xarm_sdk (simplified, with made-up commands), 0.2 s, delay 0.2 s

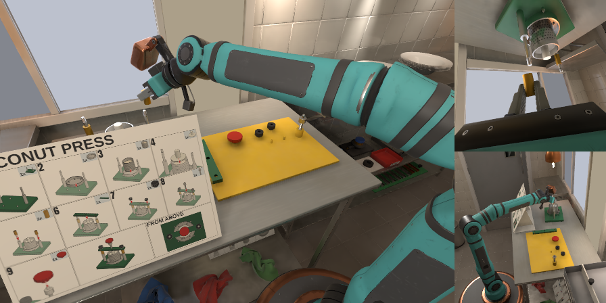R 670 371 223, 59 58 -56, -71 71 0, 18. Base. Camera 4 398 533, 70 -30 -64, -39 -92 1
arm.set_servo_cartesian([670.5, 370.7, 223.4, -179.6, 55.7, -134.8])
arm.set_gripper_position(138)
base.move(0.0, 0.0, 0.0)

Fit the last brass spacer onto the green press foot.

arm.set_servo_cartesian([674.4, 386.4, 208.6, -179.8, 55.6, -133.8])
arm.set_gripper_position(77)
base.move(0.0, -0.1, 0.0)
